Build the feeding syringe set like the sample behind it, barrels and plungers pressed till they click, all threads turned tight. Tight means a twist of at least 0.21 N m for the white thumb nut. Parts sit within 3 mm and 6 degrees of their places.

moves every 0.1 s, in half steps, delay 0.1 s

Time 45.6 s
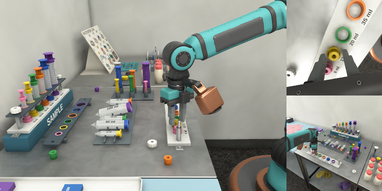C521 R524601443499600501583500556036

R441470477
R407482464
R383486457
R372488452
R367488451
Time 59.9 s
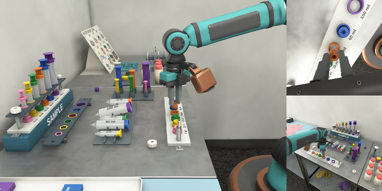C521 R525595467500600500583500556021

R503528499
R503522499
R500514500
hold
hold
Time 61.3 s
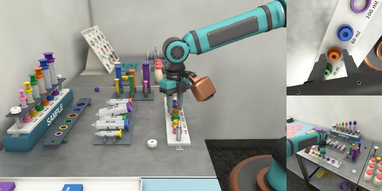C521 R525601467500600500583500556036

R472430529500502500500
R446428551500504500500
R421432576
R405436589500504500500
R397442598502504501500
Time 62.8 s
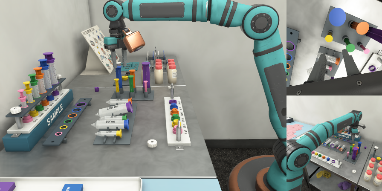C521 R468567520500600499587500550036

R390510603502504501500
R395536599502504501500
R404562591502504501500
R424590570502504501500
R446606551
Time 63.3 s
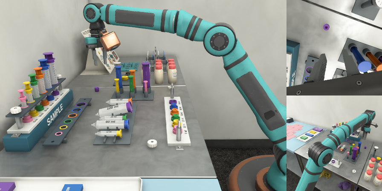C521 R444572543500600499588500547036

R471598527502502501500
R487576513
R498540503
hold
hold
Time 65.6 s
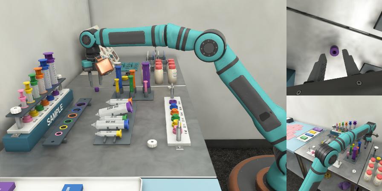C521 R436600549500600500589500545036

R503512499
hold
hold
R503496499500500500464
hold
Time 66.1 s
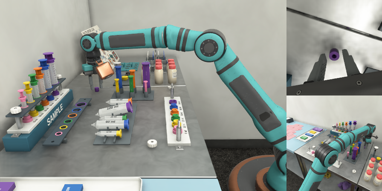C521 R436603549500600500589500545036

hold
hold
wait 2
R501474498
R504450498
R507422497
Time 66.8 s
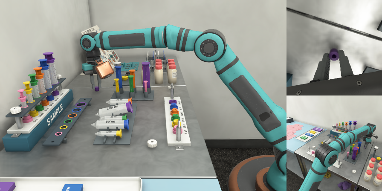C521 R436601549500600500589500545021

R511404493
R523386486
R538374477
R561374463
R580386452
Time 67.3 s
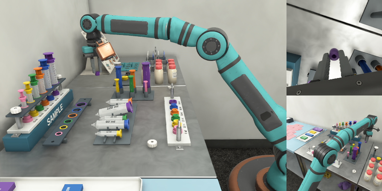C521 R440578547500600500589500545021

R601414438
R615440431
R625470426
R629490423
R628510422
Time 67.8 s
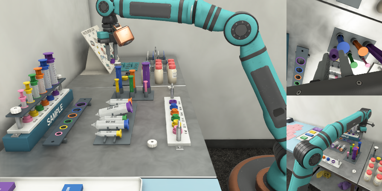C521 R464564533500600500589500545021

R628520422
R626530424
R626534424
R624540425
R622544423
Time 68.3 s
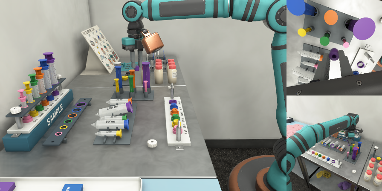C521 R492570516500600500589500545021

R620548427
R620552427
R614556433
R603558438
R575556453
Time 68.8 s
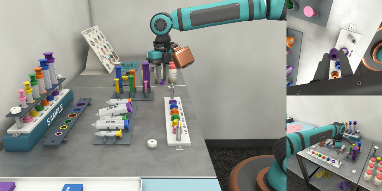C521 R519582500500600500589500545021

R547548471
R523530486
R510512495
hold
hold
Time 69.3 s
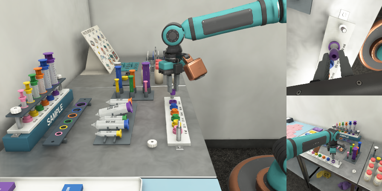C521 R527590495500600500589500545021

hold
hold
hold
R502500501
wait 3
R503516499
R504534498
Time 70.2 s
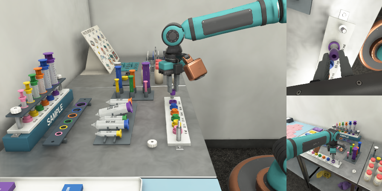C521 R527591495500600500589500545021

R502540497
R501532498
R503526499
R503522499
R503514499
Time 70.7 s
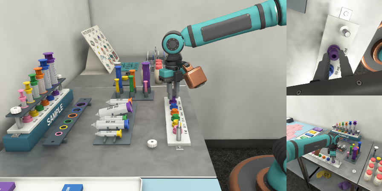C521 R527598494500600500589500545021

hold
hold
hold
R501498498499502502515
hold
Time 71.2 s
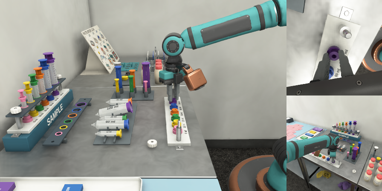C521 R527600494500600500589500545021

R503498499500500500500
hold
hold
hold
R500478500500502500536
R492460497500504500500
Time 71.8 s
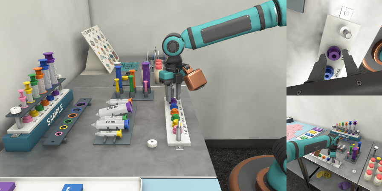C521 R527600494500600500589500545036

R469450490500508500500
R438456482500512500500
R404468472500516500500
R378476465499520502500
R365480459499520502500
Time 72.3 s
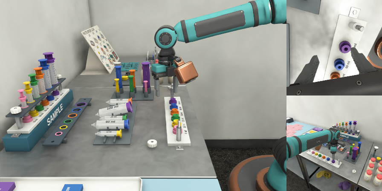C521 R517592492500600500592500539072

R362482460499520502500
R360486459502520501500
R360488459502520501500
R360488459499518502500
R360488459499518502500
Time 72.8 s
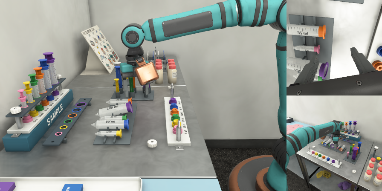C521 R486589483501600500597499523072

R360490459499520502500
R360492459501520503500
R360492459501520503500
R362492460499518502500
R367494460500518500500
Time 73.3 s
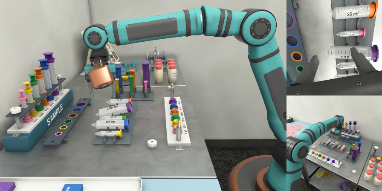C521 R454587473500600500600500508072

R376498464500518500500
R403504469501518503500
R433506479501516503500
R466504490
hold
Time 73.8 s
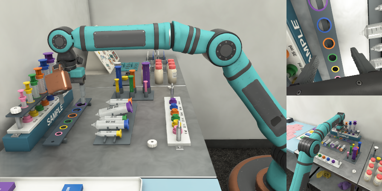C521 R428588466500600500600500494072

hold
hold
hold
R501522498
R501546498
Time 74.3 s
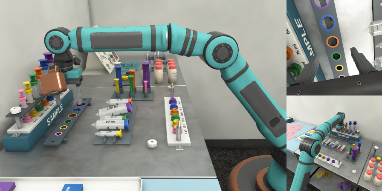C521 R426588466500600500600500492072

R499564497
R501564498
R501556498
R503544499
R503524499
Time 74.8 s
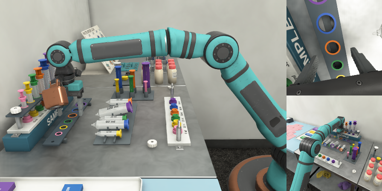C521 R426600465500600500600500492072

R503510499
hold
hold
hold
R503496499500500500460
R503496499500500500460
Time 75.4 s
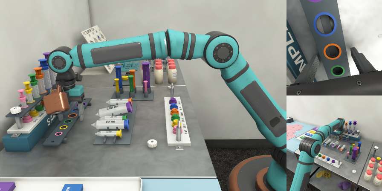C521 R426605465500600500600500492072

R503496499500500500460
R503496499500500500460
R501496498500500500490
R501496498500500500490
R503496499500500500490
R503496499
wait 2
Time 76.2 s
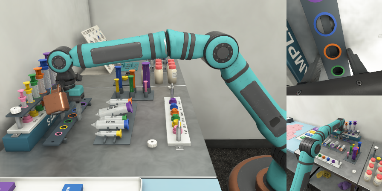C521 R426604466500600500600500492053

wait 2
R504472498
R508448498
R530420498
R556410498
R592408497500498500500
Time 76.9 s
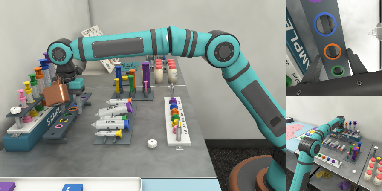C521 R428596465500600500600500492053

R616414496
R635426496
R642438496
R650454496
R652464495
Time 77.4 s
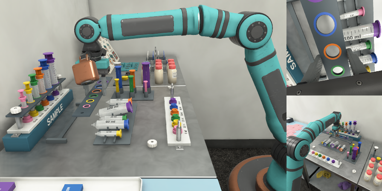C521 R456579465500600500600500493053

R655476494
R655484494500498500500
R654494496
R654502496
R656510497
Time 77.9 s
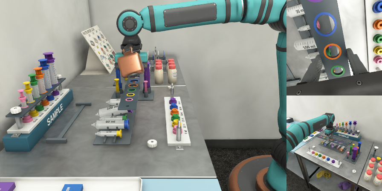C521 R490576464499600500600501494053

R654516496
R641520497
R621526496
R585530497
R549532498
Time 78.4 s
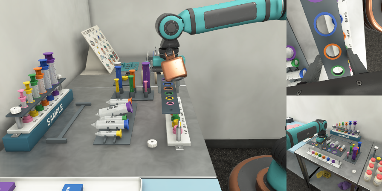C521 R521581464499600500600501494053

R522522500
hold
hold
hold
hold
R500508500500498500500
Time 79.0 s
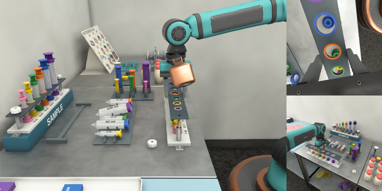C521 R525585464500600500600500494053

R500520500
R500524500
R503522499
R503518499
R503518499497500501500
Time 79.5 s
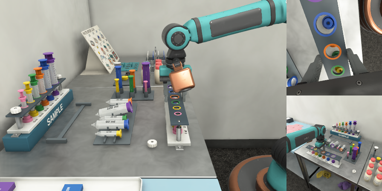C521 R525589464500600501600500495054

R502518501
R503520499
R503514499
hold
hold
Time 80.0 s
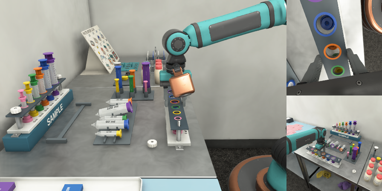C521 R525593464500600499600500495053

hold
R502498501502500501512
hold
hold
hold
hold
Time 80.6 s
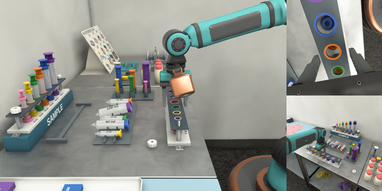C521 R525594464499600500600501495065

hold
R502476501
R503458507500504500500
R504452535500510500500
R507462571500520500500
R507472611500526500500
R510478637500532500500
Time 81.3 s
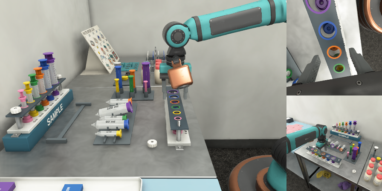C521 R525587469499600500599501489065

R511484651501532498500
R512490657501534498500
R511496658501532498500
R512502660503534499500
R512510660503532499500
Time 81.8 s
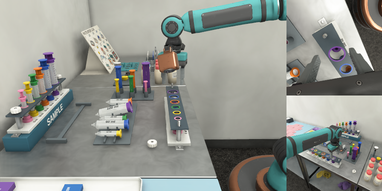C521 R527584502500600499594500465065

R512518657503532499500
R512528650502532501500
R510536637502530501500
R509540605503526499500
R507540571503520499500
